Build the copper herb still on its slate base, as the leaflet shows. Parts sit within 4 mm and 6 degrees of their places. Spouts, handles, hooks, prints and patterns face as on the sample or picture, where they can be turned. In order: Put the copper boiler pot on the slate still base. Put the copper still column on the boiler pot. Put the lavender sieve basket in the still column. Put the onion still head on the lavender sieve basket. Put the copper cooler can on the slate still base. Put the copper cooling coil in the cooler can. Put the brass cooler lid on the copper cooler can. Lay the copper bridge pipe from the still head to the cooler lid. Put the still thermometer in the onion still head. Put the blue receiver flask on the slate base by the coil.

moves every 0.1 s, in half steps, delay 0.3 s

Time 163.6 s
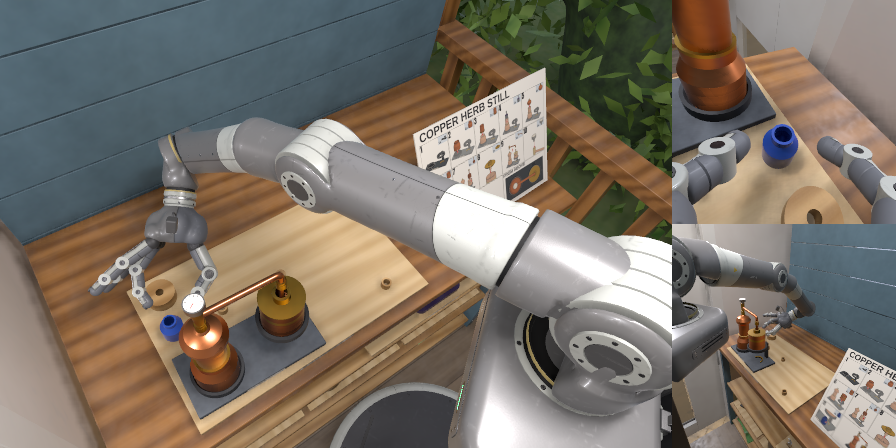C555 R436711354496553416401489498060t500457675i530624657m500541678r470625657e504621360

R496544478500502500500
R498540479
R499528485
R499516494
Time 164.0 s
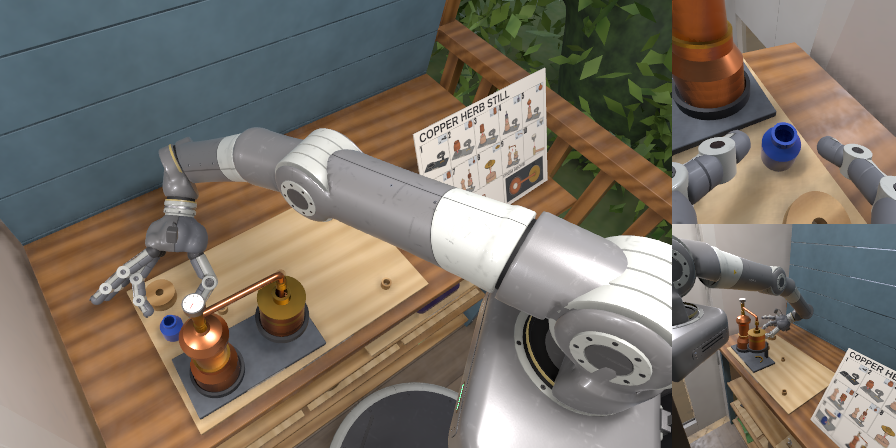C555 R436718350496553416401490498060t500457675i530624657m500541678r470625657e504628358

hold
hold
hold
R500502500t500505500m500496500
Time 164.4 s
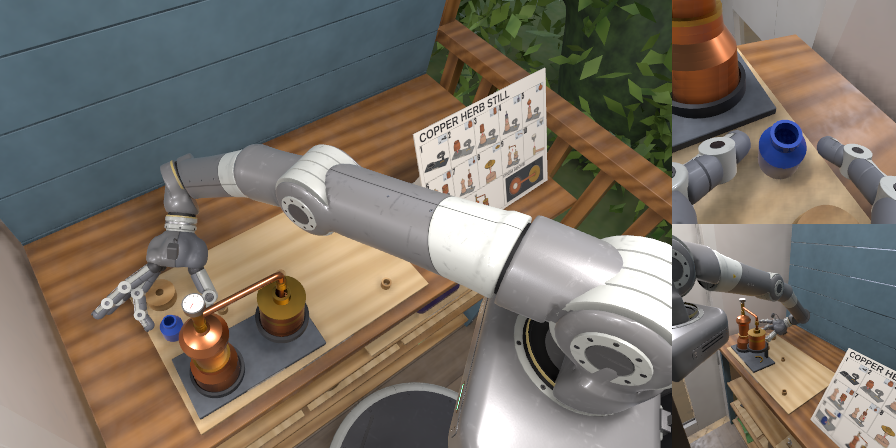C555 R436723347495553416401490499060t500457675i530624657m500541678r470625657e504631357

hold
Rm500496500
Rt500504500m500496500
Rt500504500m500496500
Rt500504500m500496500
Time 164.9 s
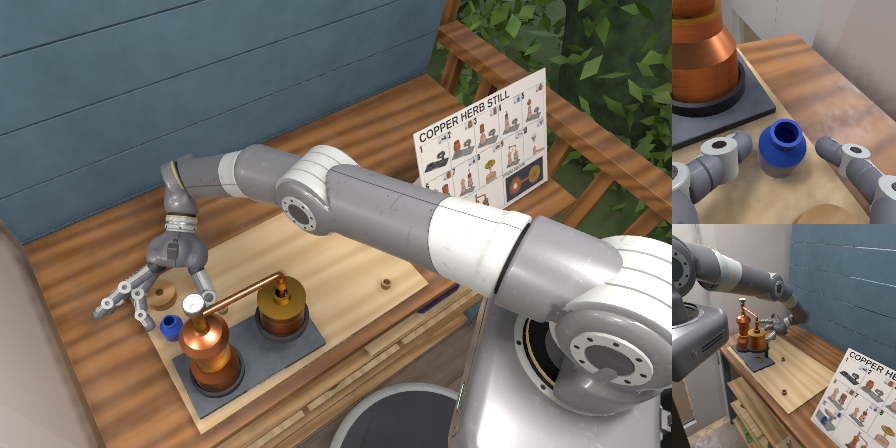C555 R436723347495553416401490499054t500461676i530624657m500538678r470625657e504631357

Rt500504500m500496500
Rt500504500m500496500
Rt500504500m500496500
Rt500501500m500496500
Rt500505499i500498502m500491498r500498502
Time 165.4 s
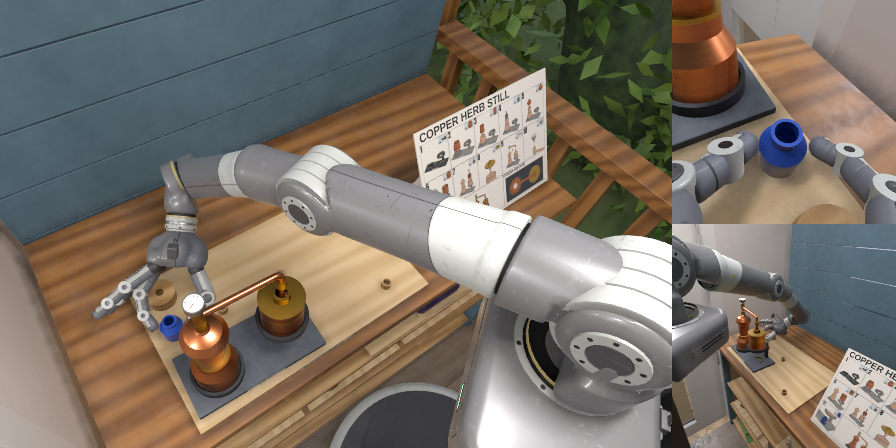C555 R436723347495553416401490499043t500466676i530624657m500532678r470625657e504630357

Rt500513496i500496504m500480493r500493506
Rt500519494i500493506m500472490r500493506
Ri500492506r500492506
R501494502t500519494i500492506m500473490r500492506
